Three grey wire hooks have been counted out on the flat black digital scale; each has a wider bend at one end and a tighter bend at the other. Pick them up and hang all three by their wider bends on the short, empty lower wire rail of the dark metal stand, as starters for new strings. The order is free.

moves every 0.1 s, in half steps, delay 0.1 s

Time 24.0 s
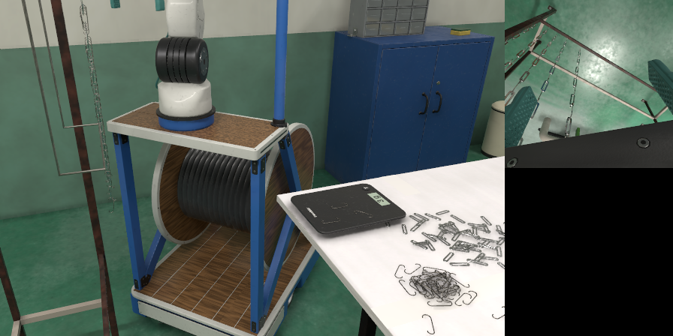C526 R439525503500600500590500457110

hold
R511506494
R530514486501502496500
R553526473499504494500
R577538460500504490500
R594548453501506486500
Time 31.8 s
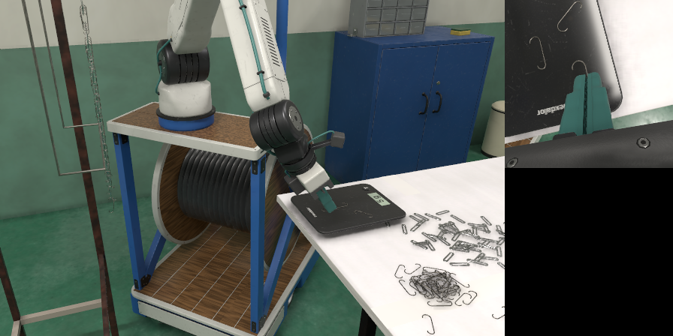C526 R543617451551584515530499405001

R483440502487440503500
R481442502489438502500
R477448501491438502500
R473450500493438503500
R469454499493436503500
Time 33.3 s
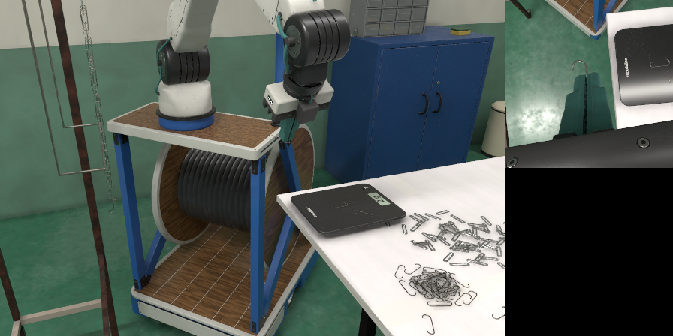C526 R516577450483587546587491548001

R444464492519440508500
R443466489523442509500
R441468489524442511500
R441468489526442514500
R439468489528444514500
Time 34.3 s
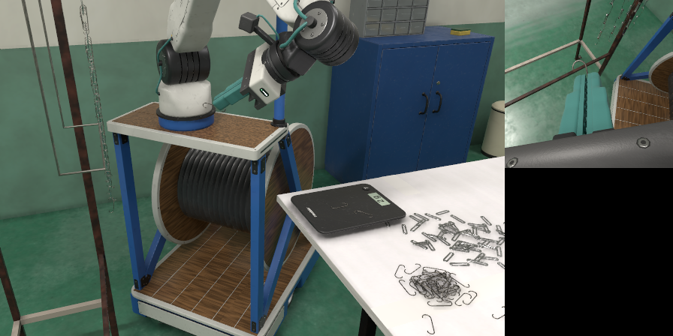C526 R483559443422555530508461592001

R430474482541460529500
R429476480542464532500
R429478478542466534500
R429482478541472536500
R431484479541476536500
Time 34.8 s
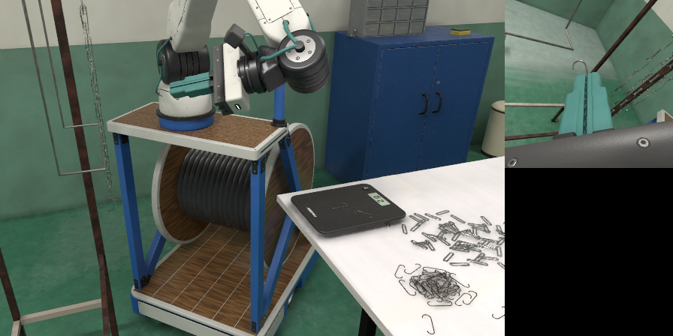C526 R462551437402517511494425566001

R435490477537482535500
R443494479531486534500
R451498483521492523500
R458500487513496513500
R468502489507498508500
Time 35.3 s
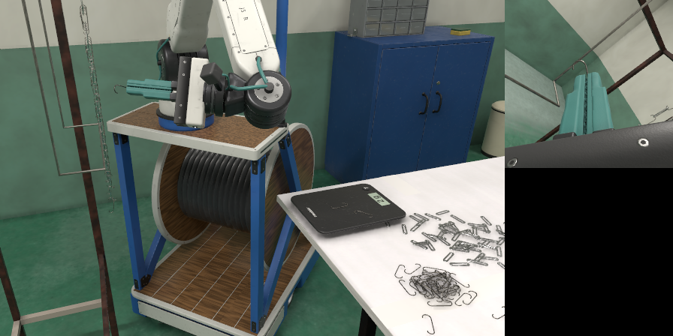C526 R448549432401489500510410543001

R477504491
hold
hold
hold
R492516500
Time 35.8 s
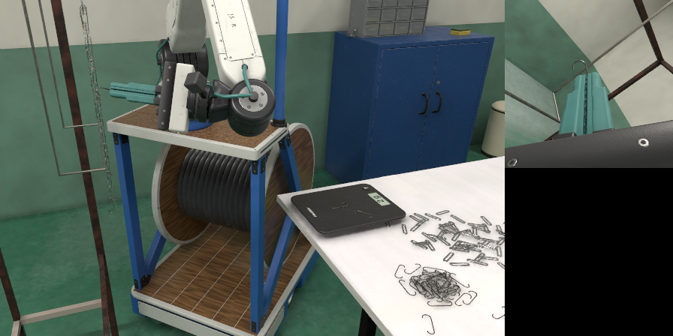C526 R443549430401486499512410541001

R486532499
R482542496
R484544498
R488542499
R494532499
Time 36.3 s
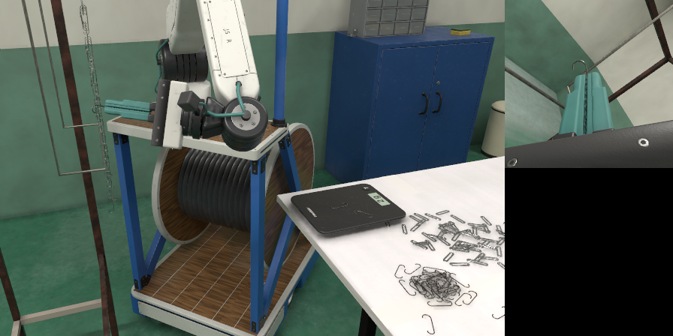C526 R439558429401486499512410541001

R496518499
hold
R500500500
hold
hold
R500506500
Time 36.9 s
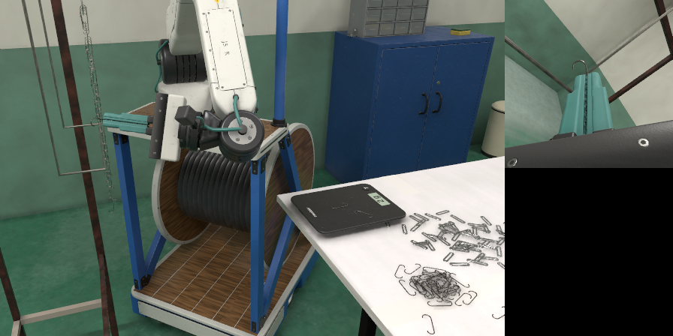C526 R438562429401486499512410541001

R502510500
R502512500
R500514500
R500514500
R502512500
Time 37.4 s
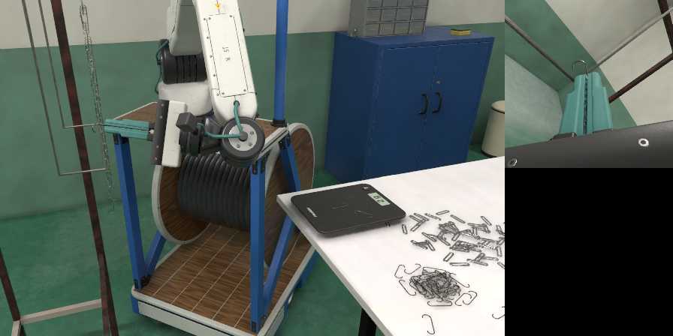C526 R438566429401486499512410541001

R503510503
R505510503
R507510504
R506508501
R504504501
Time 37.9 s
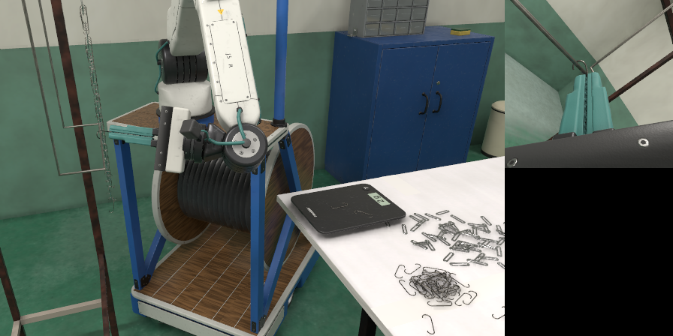C526 R440568429401486499512410541001

hold
hold
hold
R498500500500500500515
hold
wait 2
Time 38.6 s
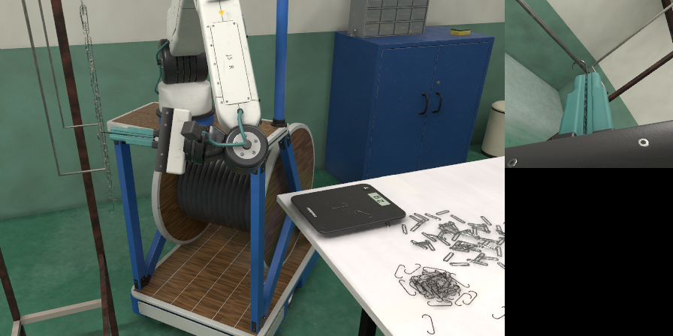C526 R440569429401486499512410541001

hold
hold
hold
hold
hold
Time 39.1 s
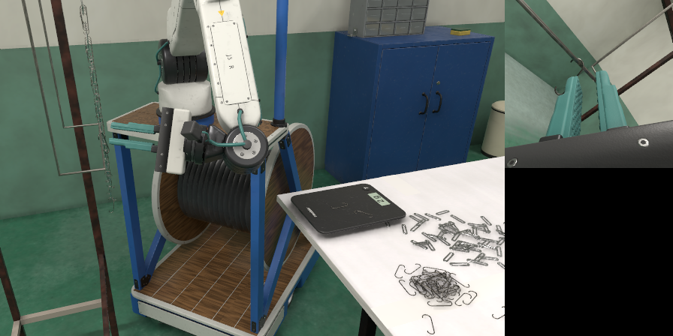C526 R440569429401486499512410541016

R522502503
R550506505498500498500
R583510514490504490500
R605514525480508481500
R619518537468514470500
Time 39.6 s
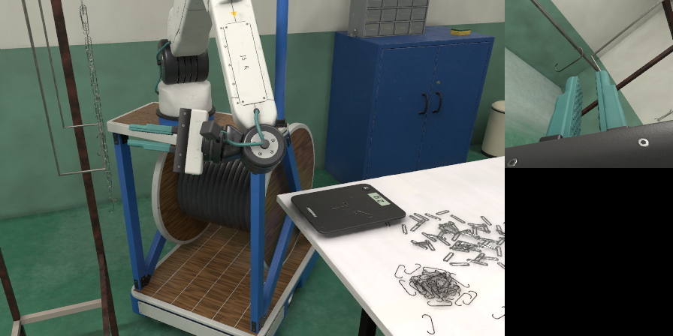C526 R450570431401489500510411544016

R622522543458524460500
R623526548450532456500
R620528549446540457500
R612528547445548461500
R605528546446554466500
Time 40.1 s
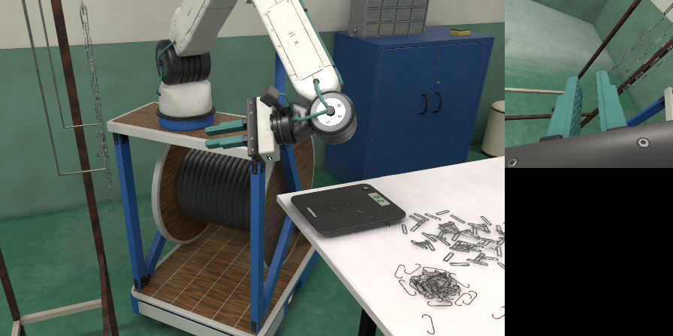C526 R483576443406528520497435576016

R597530542449558470500
R592530539453562473500
R586530536456568478500
R581530534459570481500
R575530531465574484500
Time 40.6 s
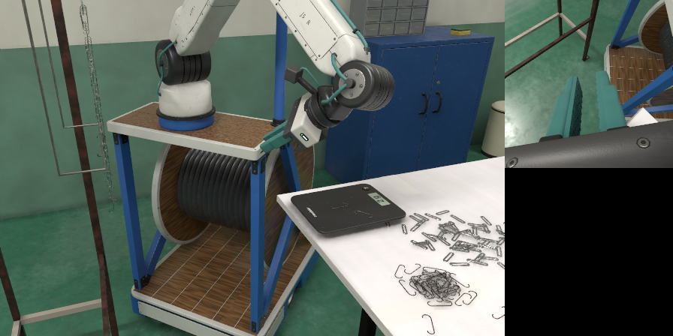C526 R510584454436564542532473591016

R570530528468576487500
R566530525472578490500
R563530522475580492500
R557532519481582494500
R552532516485582495500
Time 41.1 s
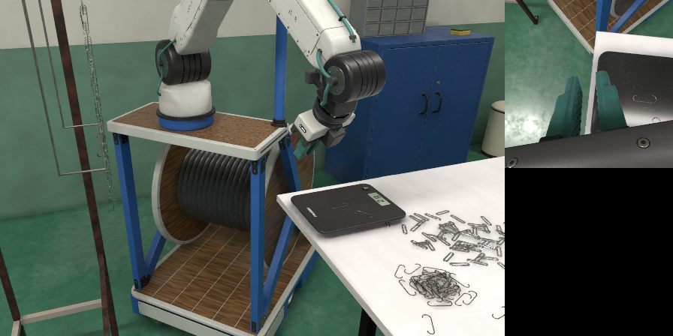C526 R529593462478583551584490553016

R548532515488582497500
R544532512492582498500
R541536511496584499500
R535536508500584498500
R532536505504582499500
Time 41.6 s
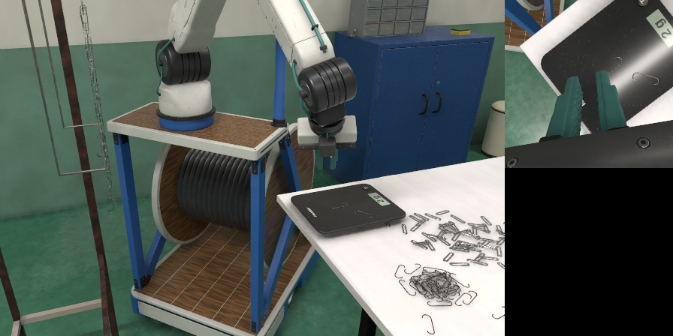C526 R543602466517588545598491481016

R528540504506582499500
R522544503508582500500
R516546500511580498500
R511546496513570499500
R507544497511556498500
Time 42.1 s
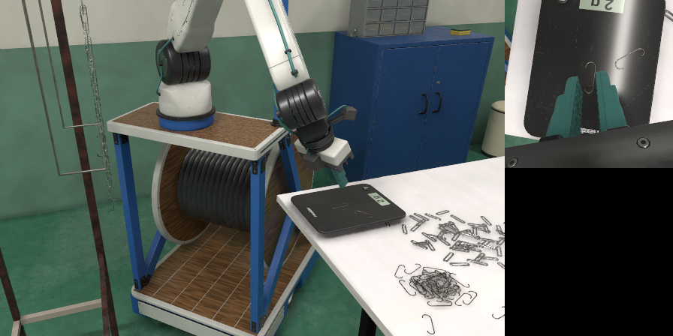C526 R550613467545585526557495418016

R502542498506532499500
R500534500
R500520500
hold
hold
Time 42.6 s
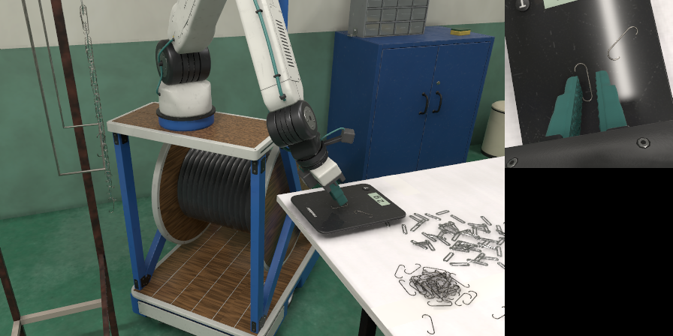C526 R551623466552584518533500406016

hold
R500502500
R500506502
R500508502
R500508502
R500508502
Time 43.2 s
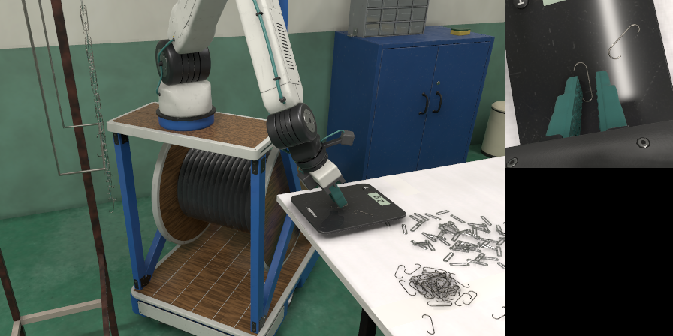C526 R551624467551584518533500406016

R500508502
R500506500
R500506500
R500506500
R500506500
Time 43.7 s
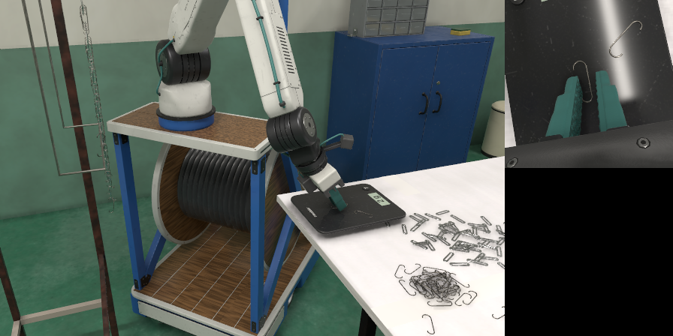C526 R551627467551584518533500406016

R500506500
R500508500
R500500500
hold
hold
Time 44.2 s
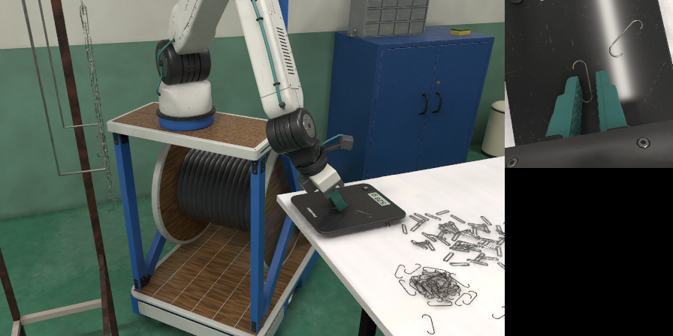C526 R551627467552584518533500406016

hold
hold
hold
R500500500500500500497
hold
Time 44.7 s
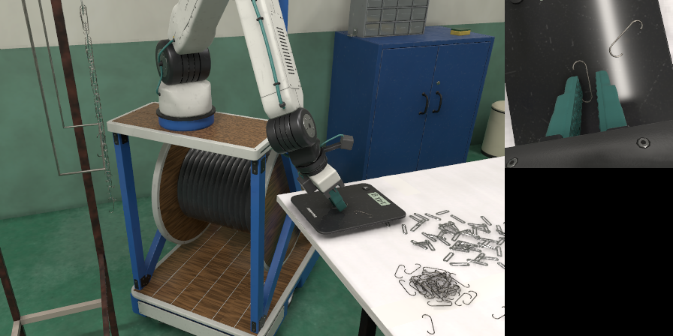C526 R551627467551584518533500406016

hold
hold
R500500502500500500497
hold
R500500500
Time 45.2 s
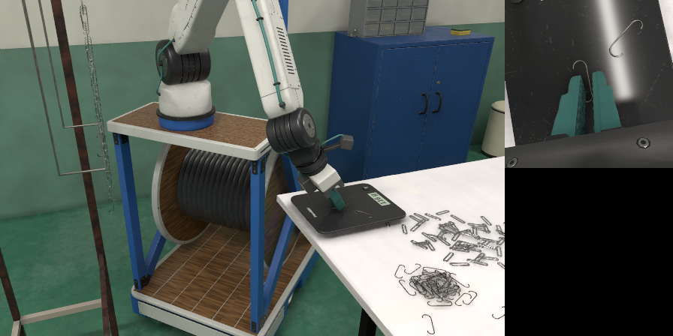C526 R551627467551584518533500406010

R500500500500500500497
hold
R500500500500500500497
hold
hold
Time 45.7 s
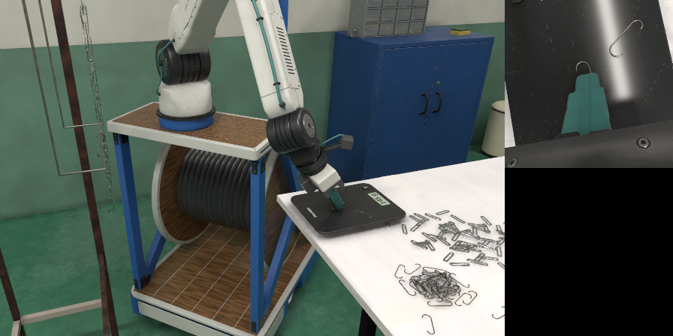C526 R551627467551584518533500406000

hold
hold
R500502500500500500516
hold
hold
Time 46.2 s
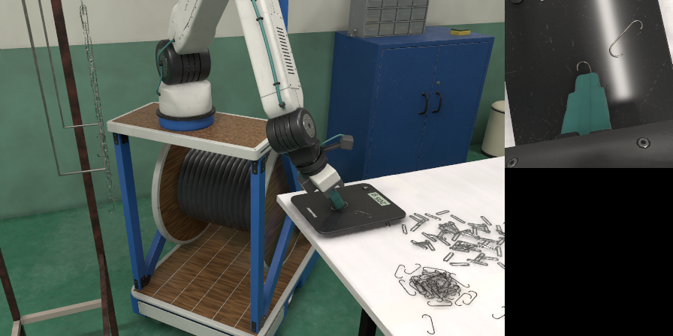C526 R551627467552584518533500406000

hold
hold
hold
hold
hold
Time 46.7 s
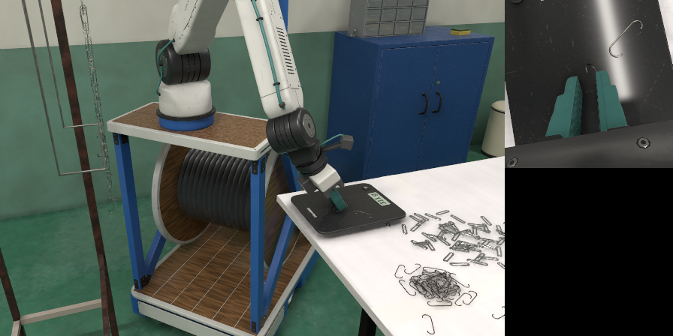C526 R551627467552584518533500406016

R496490499
R492480498
R490478498
R488484497
R492492498
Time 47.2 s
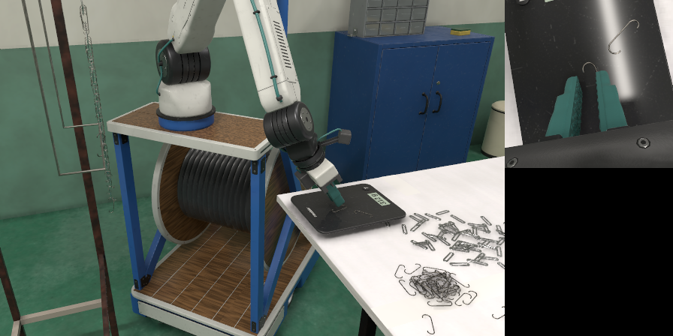C526 R549623466552584518533500406016

hold
hold
R505496495500492500500
R508494490500482500500
R508498490500474500500
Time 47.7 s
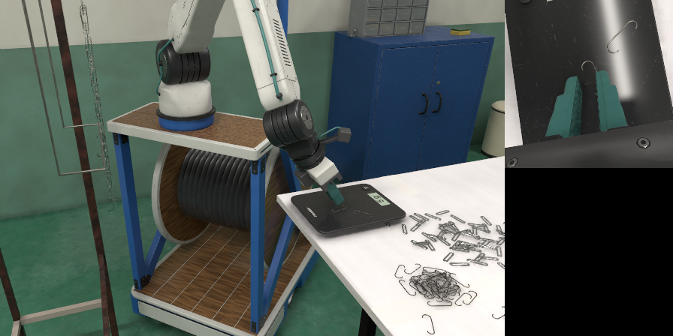C526 R550622465551584520538500407016

R508502492500472502500
R506506493500478502500
R503508497500486500500
R500506498
R500502500500498500500
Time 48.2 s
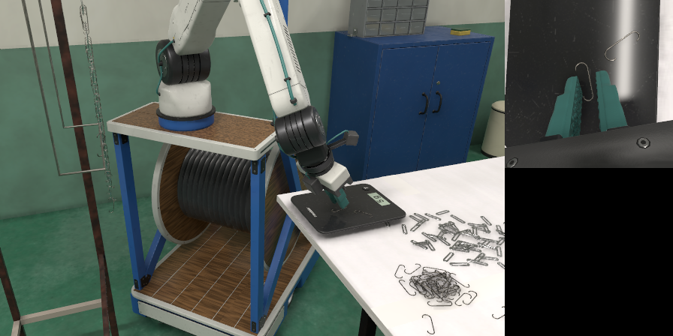C526 R551623463545584529555500416016

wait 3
R502502500
R502506500
R500508500
R500508502502502500500
R500506502
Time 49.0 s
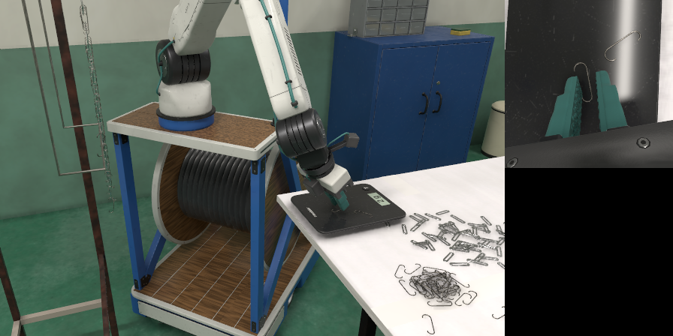C526 R551624464545584530555500417016

R500506500
R500506500
R500508500
R500506500
R500506500
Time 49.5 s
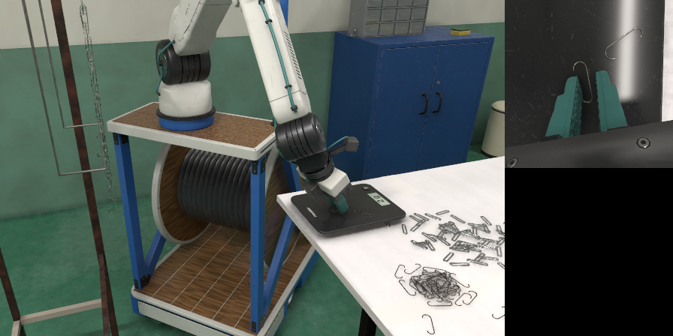C526 R551626464545584530554501416016

R500506500
R500500500
hold
hold
hold
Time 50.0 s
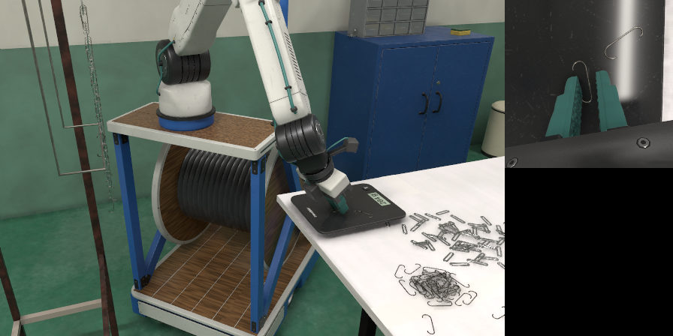C526 R551627464545584530554501416016

hold
hold
R500500500500500498497
hold
hold
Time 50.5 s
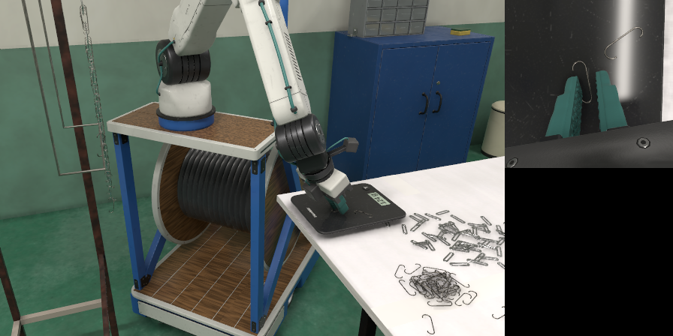C526 R551627464546584530554501416016

R500500500500500500496
hold
R500500502500500500497
hold
R500500500500500500497
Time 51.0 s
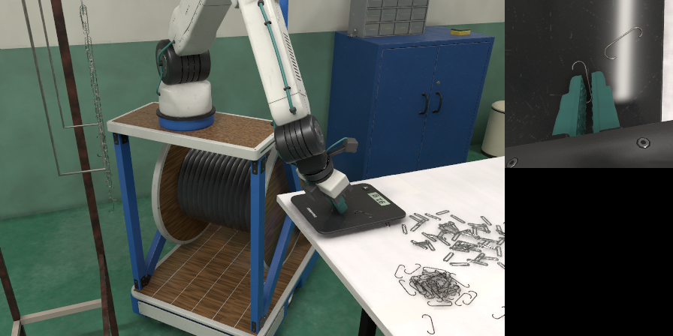C526 R551627464546584530554500416008

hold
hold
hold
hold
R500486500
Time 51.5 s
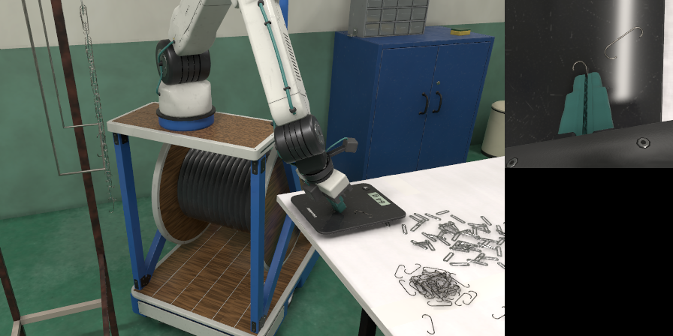C526 R551627464546584530554500416001

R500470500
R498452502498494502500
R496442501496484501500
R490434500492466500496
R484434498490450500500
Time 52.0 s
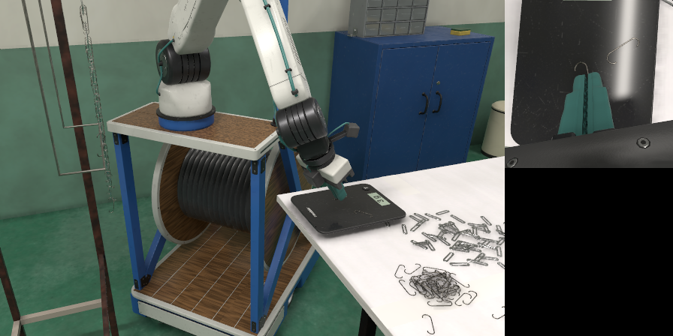C526 R551617464544584531559499419002

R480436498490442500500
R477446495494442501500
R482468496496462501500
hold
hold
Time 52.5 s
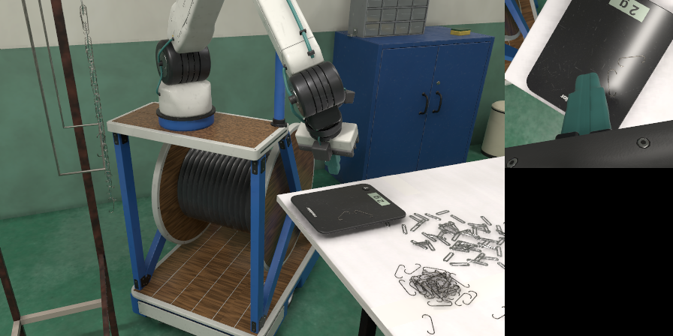C526 R545602463527587541589494455000

R505514495502504500516
R511530488502508502500
R516552483503514503500
R521564480505518505500
R516568483505516505500
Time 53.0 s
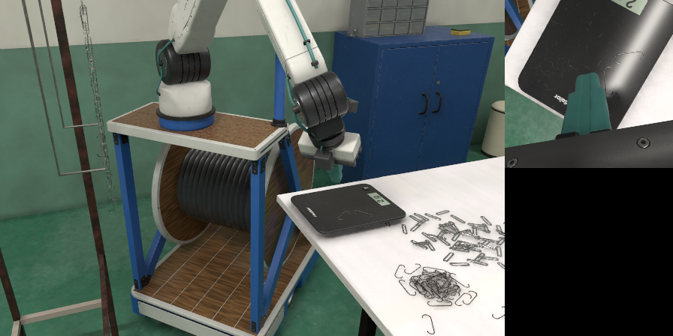C526 R548609461528587541586496449004

R513560488503512503500
R505544495502508500500
R500528498
R500512500
hold
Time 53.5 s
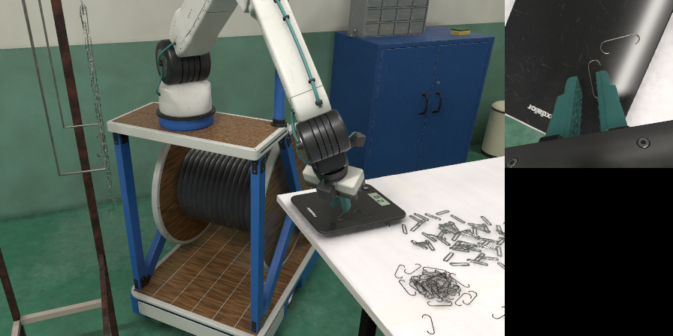C526 R550623458530586541581500441016

hold
hold
R500502500
R500504500
R500506500500500502500
R500508500
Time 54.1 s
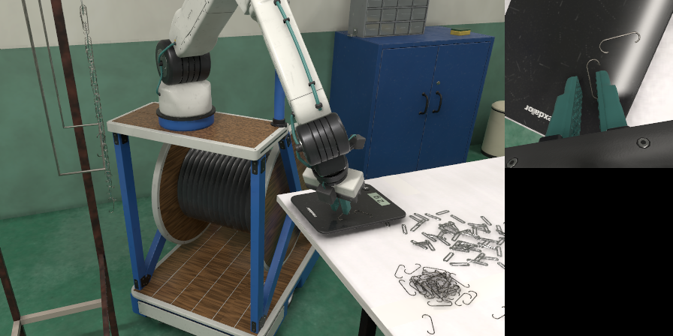C526 R550624458530586541581500441016

R500508500500502500500
R498508500
R498508500
R500506500
R500506500
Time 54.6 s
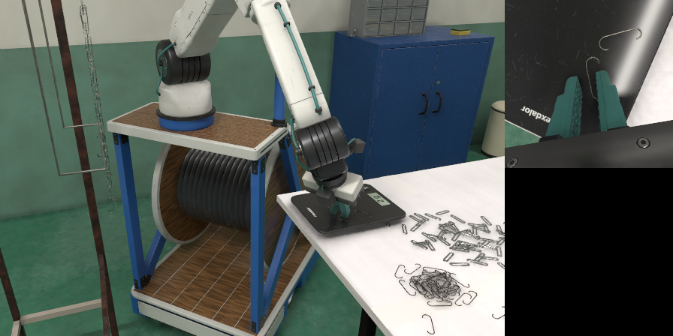C526 R550626458530587540580500441016

R500506500
R500506500
R500506500
R500500500
hold
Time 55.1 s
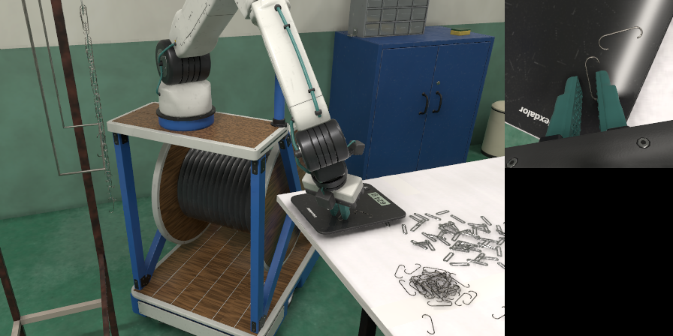C526 R550627458530587540580500441016

hold
hold
hold
hold
R500500502500500500497
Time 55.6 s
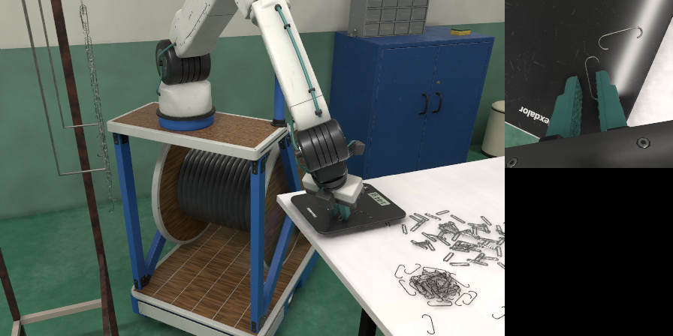C526 R550627458530587540580500441016

hold
hold
hold
R500500500500500500497
hold
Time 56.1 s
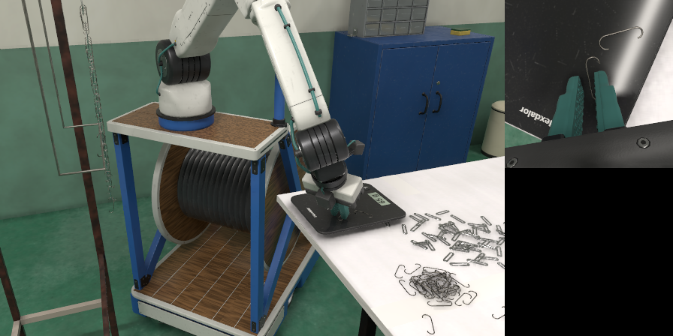C526 R550627458530587540580500441013

R500500500500500500497
hold
R500500500500500500497
hold
hold
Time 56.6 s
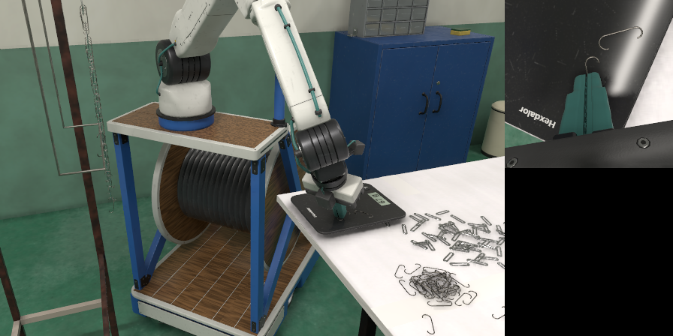C526 R550627458530587540580500441000

hold
R500500500500500500516
hold
hold
hold
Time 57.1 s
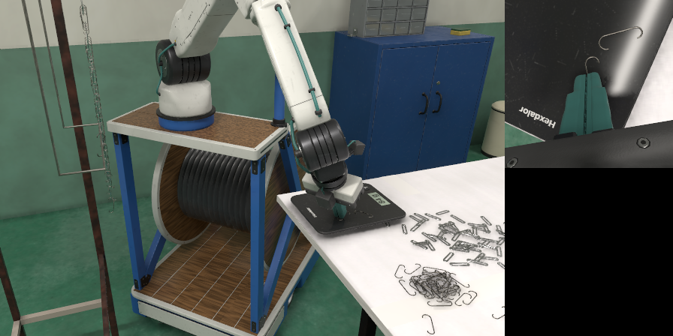C526 R550627458530587540580500441009

hold
hold
R500500500500500500497
hold
hold
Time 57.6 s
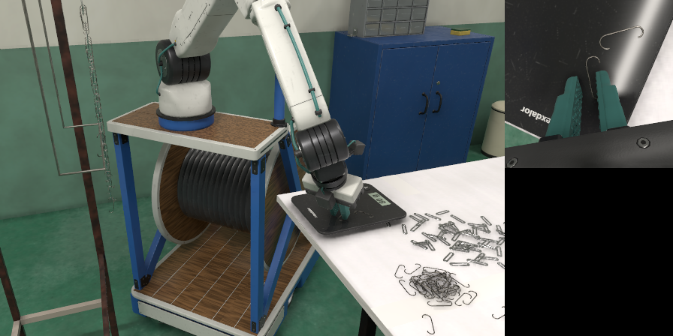C526 R550627458530587540580500441016

hold
hold
R500500500500500500497
hold
R500500500500500500497
